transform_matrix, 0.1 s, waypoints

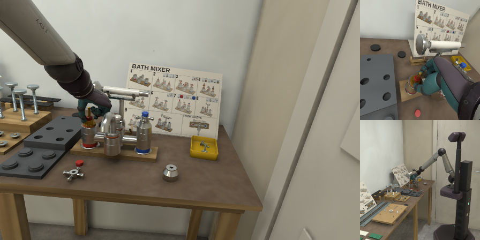R 587 158 123, 14 32 -94, 95 -31 3, 16, tips 15 25 124, 15 69 125, 7 43 74, -10 40 66, -22 39 59. Base. Camera 35 -284 407, 90 23 -36, 29 -95 12
matrix: 0.280 0.950 0.136 0.587 0.894 -0.310 0.323 0.158 0.349 0.031 -0.937 0.123; gripper: 0.016; thumb: 0.015 0.025 0.124; index: 0.015 0.069 0.125; middle: 0.007 0.043 0.074; ring: -0.010 0.040 0.066; little: -0.022 0.039 0.059
base: 0.000 0.000 0.000

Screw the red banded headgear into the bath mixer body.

matrix: 0.078 0.995 0.069 0.589 0.932 -0.097 0.349 0.158 0.354 0.037 -0.935 0.126; thumb: 0.015 0.026 0.124; index: 0.015 0.069 0.126; middle: 0.006 0.043 0.073; ring: -0.010 0.041 0.065; little: -0.021 0.040 0.059
base: 0.000 -0.001 0.000
